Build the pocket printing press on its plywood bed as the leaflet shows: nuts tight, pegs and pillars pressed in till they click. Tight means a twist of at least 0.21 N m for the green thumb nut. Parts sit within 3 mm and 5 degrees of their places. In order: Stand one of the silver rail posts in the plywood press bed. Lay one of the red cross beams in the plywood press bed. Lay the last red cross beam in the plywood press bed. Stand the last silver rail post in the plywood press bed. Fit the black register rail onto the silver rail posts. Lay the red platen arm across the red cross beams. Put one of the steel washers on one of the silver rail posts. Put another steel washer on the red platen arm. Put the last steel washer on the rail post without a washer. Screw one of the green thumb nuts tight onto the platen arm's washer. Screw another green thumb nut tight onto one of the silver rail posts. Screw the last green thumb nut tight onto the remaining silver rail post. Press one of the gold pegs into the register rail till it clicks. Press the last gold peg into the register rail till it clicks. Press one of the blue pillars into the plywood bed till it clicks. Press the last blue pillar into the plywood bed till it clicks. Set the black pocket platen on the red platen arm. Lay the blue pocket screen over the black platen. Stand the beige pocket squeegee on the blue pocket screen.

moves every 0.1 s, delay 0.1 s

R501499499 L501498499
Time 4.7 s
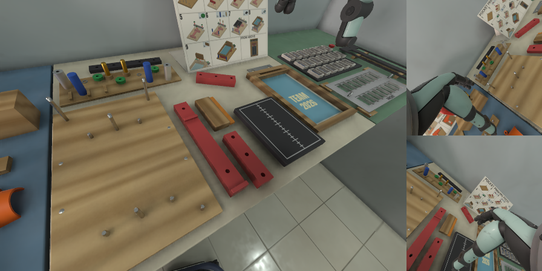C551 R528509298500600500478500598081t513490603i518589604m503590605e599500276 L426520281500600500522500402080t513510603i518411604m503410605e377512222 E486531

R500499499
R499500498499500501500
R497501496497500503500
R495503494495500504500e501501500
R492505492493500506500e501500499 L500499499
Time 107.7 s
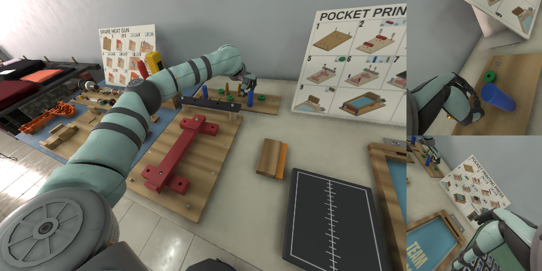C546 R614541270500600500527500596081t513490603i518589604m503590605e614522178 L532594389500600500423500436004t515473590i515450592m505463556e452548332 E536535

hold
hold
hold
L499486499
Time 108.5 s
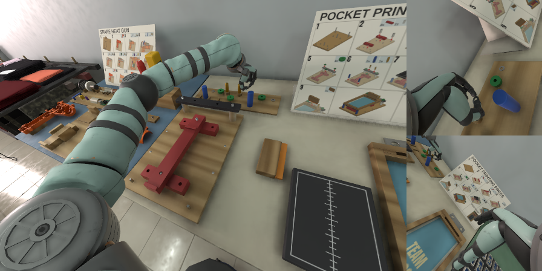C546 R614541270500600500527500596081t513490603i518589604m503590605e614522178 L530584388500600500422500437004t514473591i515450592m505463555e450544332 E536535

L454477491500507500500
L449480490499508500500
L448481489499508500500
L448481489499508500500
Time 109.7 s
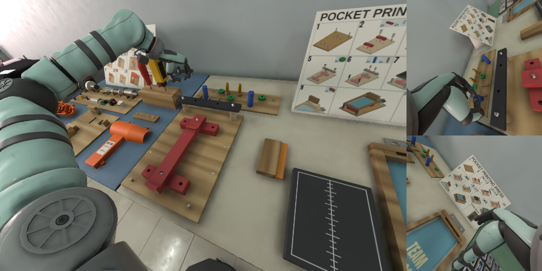C546 R614541271500600500527500596081t513490603i518589604m503590605e615522179 L470564377501600501406501465004t514473591i515450592m505463555e402530314 E536535

L497522499
L500520499
L500517498
L499511498
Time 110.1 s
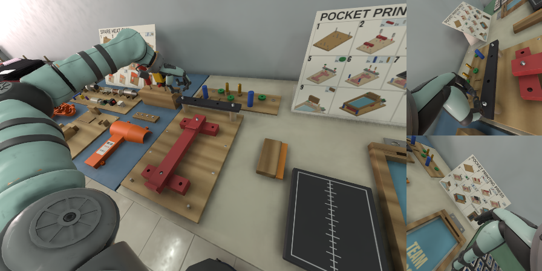C546 R614541271500600500527500596081t513490603i518589604m503590605e615522178 L467574377500600500406500466004t514473591i515450592m505463555e401531313 E536535

L499505499
L500502499
hold
hold
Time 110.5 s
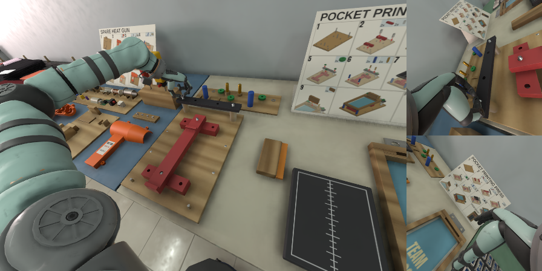C546 R614541271500600500527500596081t513490603i518589604m503590605e615522178 L467578377500600500406500466004t514473591i515450592m505463555e401532313 E536535

Lt501496498
hold
hold
hold
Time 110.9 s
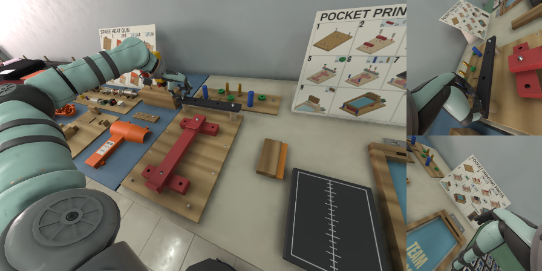C546 R614541271500600500527500596081t513490603i518589604m503590605e615522178 L467578377500600500406500466004t515473591i515450592m505463555e401532313 E536535

L500499499500500499500
hold
L499500499
L499501499
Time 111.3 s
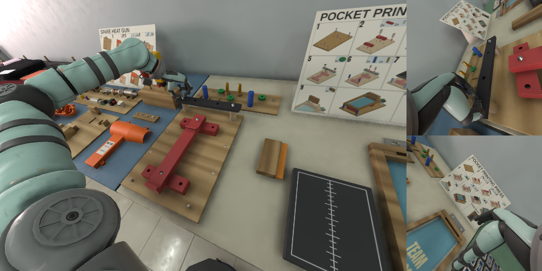C546 R614541271500600500527500596081t513490603i518589604m503590605e615522178 L468578377500600500406500466004t515473591i515450592m505463555e400532313 E536535

L500502499
L500502499
L500502499
L500502499
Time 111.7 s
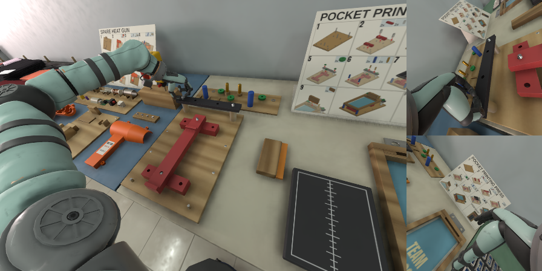C546 R614541271500600500527500596081t513490603i518589604m503590605e615522178 L467580377501600500406501466004t515473591i515450592m505463555e401533313 E536535

L500501499
hold
hold
Lt501497499i500503499
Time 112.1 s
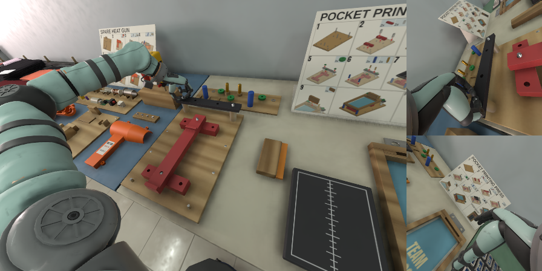C546 R614541271500600500527500596081t513490603i518589604m503590605e615522178 L468581377500600500406500466004t515473591i515450592m505463555e401533313 E536535

Lt500499500i500501500
Lt500501500i500499500
Lt500502500i500498500
Lt500503500i500497500
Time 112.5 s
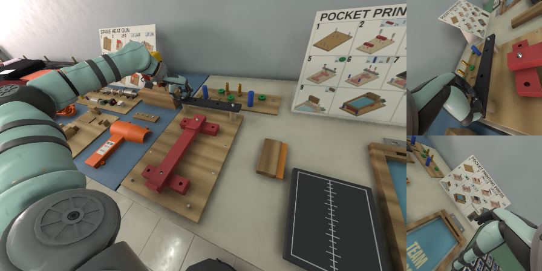C546 R614541271500600500527500596081t513490603i518589604m503590605e615522178 L468581377500600500406500466004t515473591i515450592m505463555e401533313 E536535

Lt500503500i500497500
Lt500503500i500497500
Li500497500
L499497498t500501500i500499500
L500486498
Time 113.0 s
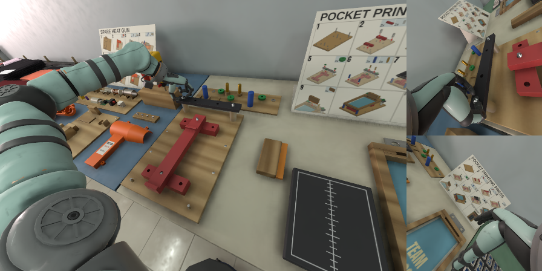C546 R614541271500600500527500596081t513490603i518589604m503590605e615522178 L467581377500600500406500466010t515477590i515446591m505463555e401533313 E536535

L504477499500499500500t500499500i500499500m500501503e505495503
L522480499500495500500i499499500m500501505
L541489500500491500500m500500505
L551496501500489500500t499500500m500500504
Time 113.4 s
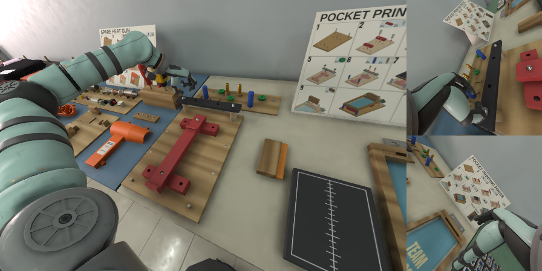C546 R614541271500600500527500596081t513490603i518589604m503590605e615522179 L474574378500600500408500462010t515477591i515445591m505464559e403532315 E536535

L554498501501488500500
L554498500501487500500m500500502
L554498499501487499500
L554499499501487499500
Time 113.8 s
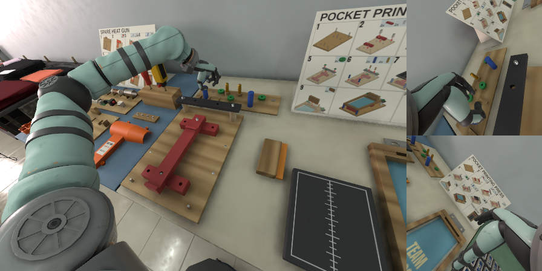C546 R614541271500600500527500596081t513490603i518589604m503590605e615522178 L497574378500600500416500445010t514477590i514445591m505463562e415536323 E536535

L554501500501488500500
L554502500501488500500
L554503500501487499500
L554504500501487499500e555500506
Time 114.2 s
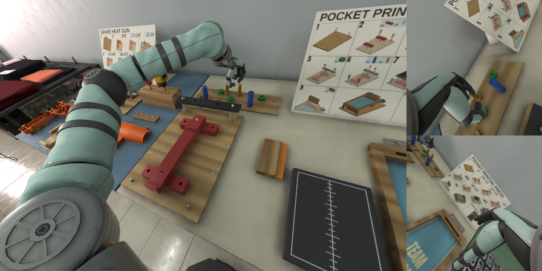C546 R614541271500600500527500596081t513490603i518589604m503590605e615522178 L521575379500600500428500431010t514477591i514445591m505463562e434538331 E536535

L553504500501488500500
L553504500501488500500
L551507500501488500500
L541516499501490500500
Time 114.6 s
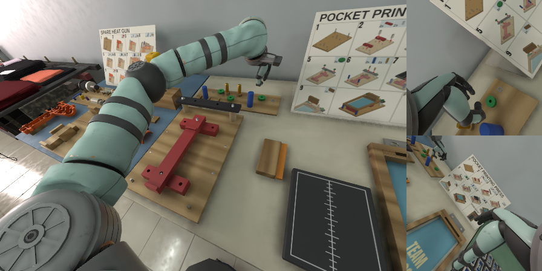C546 R614541271500600500527500596081t513490603i518589604m503590605e615522178 L545577379500600499442499418010t514477591i514445591m505463562e459538331 E536535

L527526499501493499500
L513529499
L502526500
L498517500
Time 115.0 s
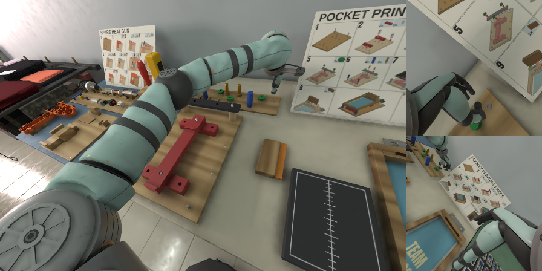C546 R614541271500600500527500596081t513490603i518589604m503590605e614522178 L555587379500600500449500414010t514477591i514445591m505463562e474543328 E536535

L498507499
L498502499
L498500499
hold
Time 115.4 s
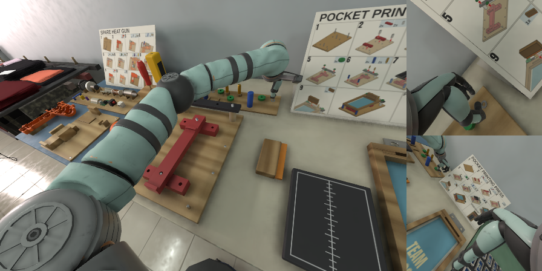C546 R614541271500600500527500596081t513490603i518589604m503590605e614522178 L555592379500600500449500414010t514477591i514445591m505463562e474546328 E536535

L499499499
hold
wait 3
L497498499
hold
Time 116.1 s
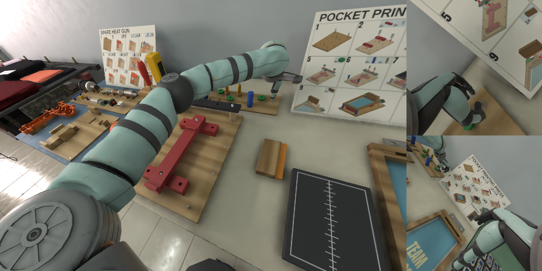C546 R614541271500600500527500596081t513490603i518589604m503590605e614522178 L555592379500600500449500414010t514477591i514445591m505463562e474546328 E536535

hold
hold
L497504499
L497511499
